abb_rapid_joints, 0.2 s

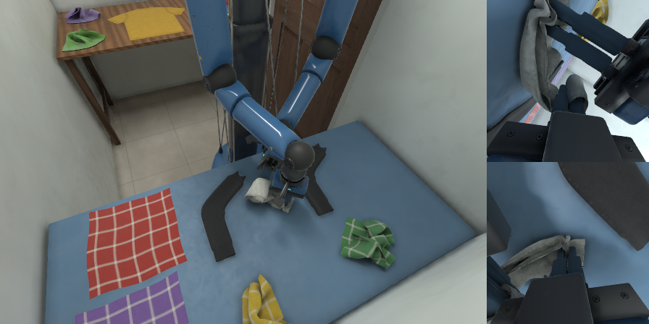R joints -18 4 84 0 -87 -121, 438 -102 768, 0 0 -100, 66 75 0, 7. L joints -57 -3 67 42 19 71, 394 -172 817, 71 -68 -21, 36 10 93, 6. Torso joints 739. Base. Camera 718 -380 1444, -55 25 -79, 39 92 2
T_ROB_R: MoveAbsJ [-17.7,3.6,83.6,-0.1,-87.0,-121.3], vmax, fine, tool0;
T_ROB_R: g_MoveTo 6.5;
T_ROB_L: MoveAbsJ [-56.5,-3.2,66.6,41.6,19.0,71.3], vmax, fine, tool0;
T_ROB_L: g_MoveTo 6.5;
Set_torso [739.2];
Set_base [0.0,0.0,0.0];

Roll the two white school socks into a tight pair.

T_ROB_R: MoveAbsJ [-17.6,4.4,84.1,0.5,-88.5,-121.4], vmax, fine, tool0;
T_ROB_R: g_MoveTo 6.7;
T_ROB_L: MoveAbsJ [-56.4,-3.6,67.4,42.6,18.6,69.7], vmax, fine, tool0;
T_ROB_L: g_MoveTo 0.4;
Set_base [0.0,-0.1,0.0];
